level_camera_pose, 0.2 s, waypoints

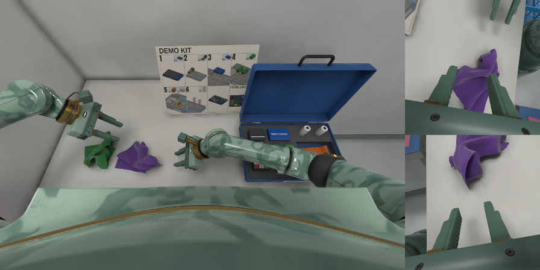R -96 595 197, -70 71 0, -1 0 100, 35. L -292 476 256, 57 82 1, 1 0 -100, 45. Base. Head 0 63. Camera 671, 0 89 45, 100 0 0
R476649299430571500499500600035 L427619314557582501501500400045 B500500500 E500500

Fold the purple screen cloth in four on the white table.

R471654298431572498497500600028
